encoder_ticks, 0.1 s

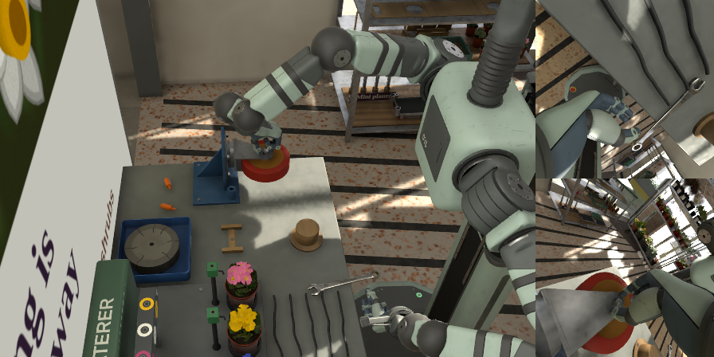R joints 116 -15 12 65 69 -83 111, 472 -166 119, 1 0 -100, -92 -38 -1, 10, tips 13 23 105, 12 55 105, 6 37 59, -8 34 54. L joints 118 105 22 133 37 -5 32, 255 194 0, 23 -96 -14, 4 -14 99, 20, tips 13 -24 105, 20 -56 105, 5 -56 105, -8 -34 56. Torso joints 761. Base. Camera 524 860 1082, -4 -69 -72, -100 4 2
3373,1880,2190,2785,2832,1102,3313,10,13,23,105,12,55,105,6,37,59,-8,34,54,3393,3242,2294,3566,2468,1991,2408,20,13,-24,105,20,-56,105,5,-56,105,-8,-34,56,761,0,0,2048

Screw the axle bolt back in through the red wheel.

3388,1870,2197,2811,2818,1137,3282,10,13,24,105,12,55,105,5,37,61,-8,34,54,3392,3244,2296,3566,2469,1991,2407,20,13,-23,105,20,-56,105,5,-56,105,-8,-34,55,761,0,0,2048
